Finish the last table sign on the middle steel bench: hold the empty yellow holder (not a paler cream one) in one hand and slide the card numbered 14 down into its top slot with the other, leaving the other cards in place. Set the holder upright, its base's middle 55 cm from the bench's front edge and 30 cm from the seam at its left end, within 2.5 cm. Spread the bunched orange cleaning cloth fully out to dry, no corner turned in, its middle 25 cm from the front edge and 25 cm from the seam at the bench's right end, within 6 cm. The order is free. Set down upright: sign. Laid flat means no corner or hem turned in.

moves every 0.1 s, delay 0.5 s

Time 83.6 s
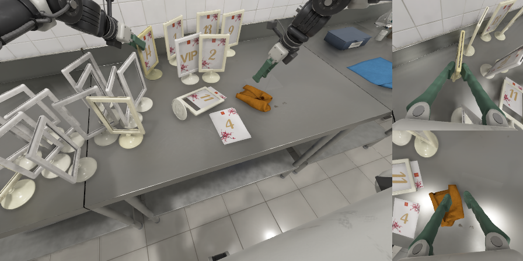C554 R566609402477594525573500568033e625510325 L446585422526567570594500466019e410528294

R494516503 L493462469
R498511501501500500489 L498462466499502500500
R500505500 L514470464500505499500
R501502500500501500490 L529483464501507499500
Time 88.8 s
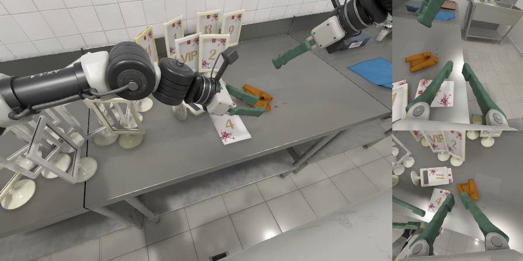C554 R563573372463582543575500566018e654512297 L545585337586547519521500402026e408544293

R495542533495498496500
R494541532496498496500
R494540528497498496500
R493536523497499497500
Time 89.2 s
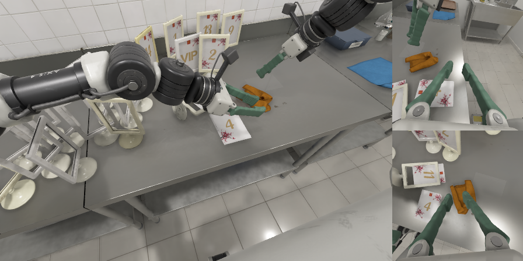C554 R560591386469588534573500568027e642507310 L545585337586547519521500402026e408544293

R493530517499500498500
R493526511500500499503
R495520505
R497514502501500500500
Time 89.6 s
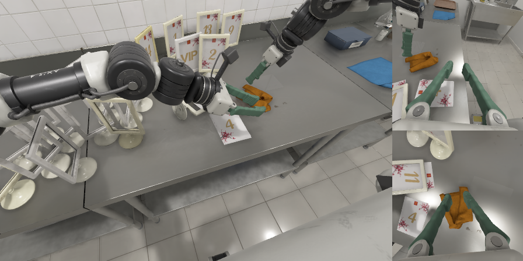C554 R558607398473592527571501570031e626510324 L545584337586547519521500402026e408544293

R499508501
hold
R500505500500500500490
hold
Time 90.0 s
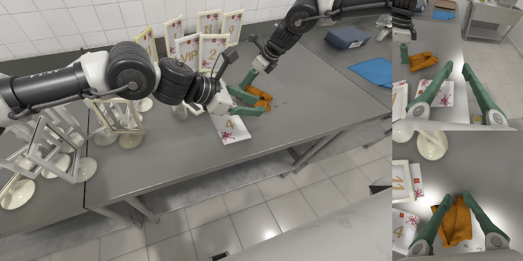C554 R555622406476594523570501571031e614515332 L545584337586547519521500402026e408544293

hold
hold
hold
hold
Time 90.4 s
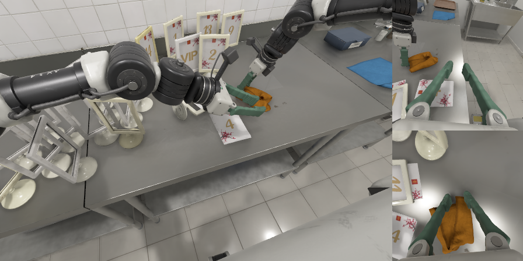C554 R554624407476594525571499571034e613517334 L545584337586547519521500402026e408544294

hold
hold
hold
hold
hold
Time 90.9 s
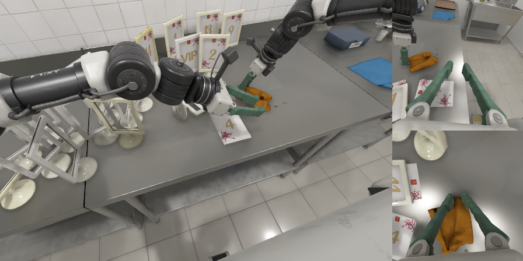C554 R555624407476594525571499571021e613517334 L545584337586547519521500402026e408544293

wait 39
R500504499499500501490
hold
hold
hold
hold
hold
hold
hold
hold
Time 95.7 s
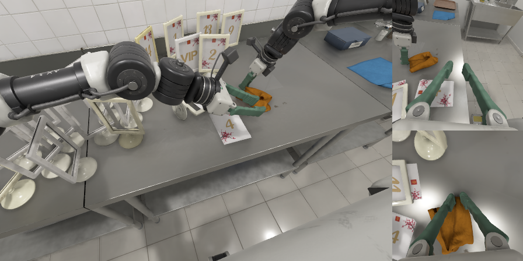C554 R555624407476594525571499571011e613517333 L545584337586547519521500402026e408544293

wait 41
R500503499499500500494
R500503499499500500494
R500503499500500500494
hold
hold
hold
hold
hold
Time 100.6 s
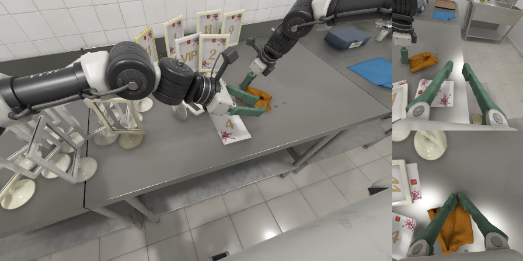C554 R555624406476594524571500571003e613517334 L545584337586547518521500402026e408544293

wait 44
R501496499
R502485498
R503476498
R503473497
R502473497
R502473498
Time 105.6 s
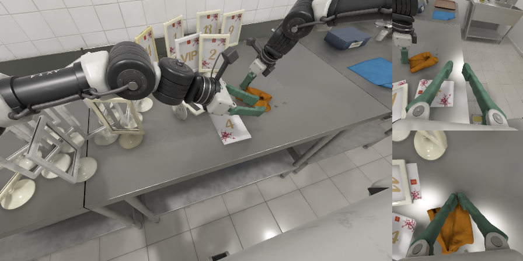C554 R555624406476594525571499571003e613517333 L545584337586547518521500402026e408544293

R502479499
hold
hold
R500501500
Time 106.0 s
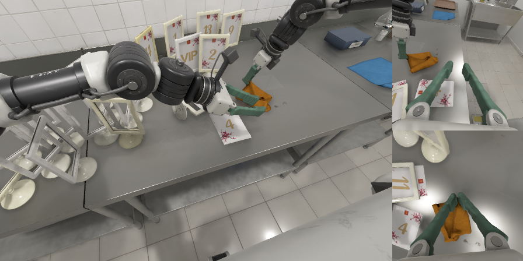C554 R556614405476594525571499571003e616512331 L545584337586547518521500402026e408544293

hold
hold
hold
hold
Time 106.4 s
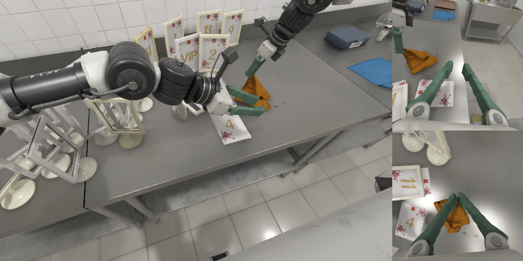C554 R556607405476594525571500571003e617508329 L545584337586547518521500402026e408544293

hold
R502480496503501503500
R504460492506502506500e532493479
R506451489507502507500
R507453489507502507500 L501500499
R505454488506502506500
R505456484506502506500
